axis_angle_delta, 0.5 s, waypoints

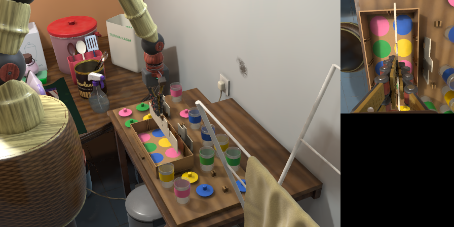R 504 211 192, 0 0 -100, 99 14 0, 2. Base. Camera 253 -1132 1085, 18 81 -56, 97 -25 -5

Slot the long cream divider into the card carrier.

position: -1.5 -0.3 -1.5; rotation: 0.14 0.98 0.15 0.2; gripper: 0.0
base: 0.0 0.0 0.0
